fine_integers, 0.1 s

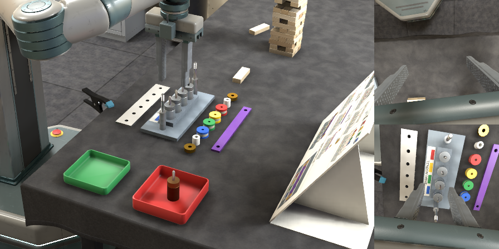R 549 -237 113, 0 0 -100, 100 -10 0, 51. L 455 147 151, 0 0 -100, 0 100 0, 128. Camera 1017 -1491 843, -27 79 -54, 94 34 2
54920,-23697,11323,-23232,-21113,-49,5101,45492,14715,15082,8,-31390,-26,12800

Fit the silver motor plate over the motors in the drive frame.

50687,-22506,10097,-23226,-21124,-37,5310,45507,14683,15094,10,-31403,-20,12800
